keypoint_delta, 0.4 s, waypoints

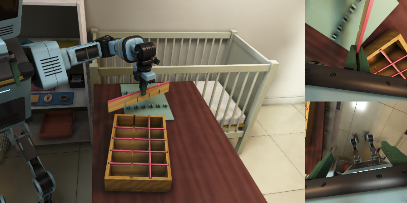R -393 367 534, 0 100 0, -75 0 -66, 110. L 0 624 947, 0 100 -1, 58 0 -81, 4. Base. Camera 772, 4 58 81, 100 -7 0

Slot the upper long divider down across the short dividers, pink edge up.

R500500500 L494500442490500501511500501 B500500500
